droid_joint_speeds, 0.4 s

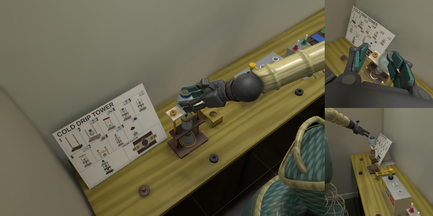R joints 153 30 66 131 84 35 74, 543 126 1168, 60 56 -58, 68 -73 0, 64. Torso joints 481. Camera -29 366 1885, 62 -14 -77, -35 -93 -10

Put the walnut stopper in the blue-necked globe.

[-0.29, -0.21, 0.11, 0.10, -0.55, -0.21, 0.27, 0.43, 0.000]
